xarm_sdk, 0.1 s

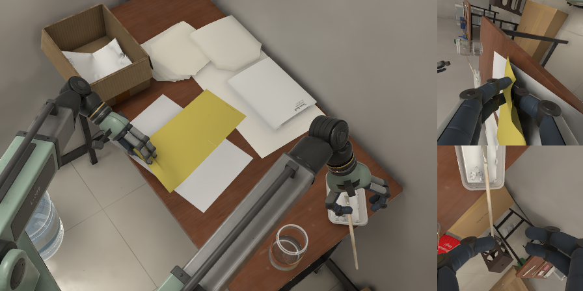R 767 -150 179, 24 -51 -82, 72 -47 50, 38, tips 0 -28 130, 12 27 130, -12 27 130. L 494 304 43, 32 -82 -48, -21 43 -88, 0, tips 0 3 146, 12 -6 148, -12 -6 147. Camera 168 -281 1155, 38 39 -84, 79 -61 8
right.set_servo_cartesian([766.8, -150.4, 178.7, 148.6, 15.0, 48.0])
right.set_gripper_position(255)
right.move_thumb(0.0, -28.2, 129.9)
right.move_index(11.5, 26.7, 130.5)
right.move_middle(-11.5, 26.7, 130.4)
left.set_servo_cartesian([493.9, 304.4, 42.8, -118.5, -1.6, -157.5])
left.set_gripper_position(0)
left.move_thumb(0.0, 2.9, 145.7)
left.move_index(11.5, -5.7, 148.2)
left.move_middle(-11.5, -5.5, 146.8)

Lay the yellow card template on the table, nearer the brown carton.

right.set_servo_cartesian([763.3, -153.6, 159.0, 148.6, 15.0, 47.9])
right.set_gripper_position(258)
right.move_thumb(0.0, -28.0, 129.7)
right.move_index(11.5, 26.9, 130.5)
right.move_middle(-11.5, 26.9, 130.3)
left.set_servo_cartesian([492.7, 304.6, 42.8, -118.4, -1.8, -157.5])
left.set_gripper_position(68)
left.move_thumb(0.0, 15.9, 145.7)
left.move_index(11.5, -14.7, 147.2)
left.move_middle(-11.5, -14.5, 146.8)
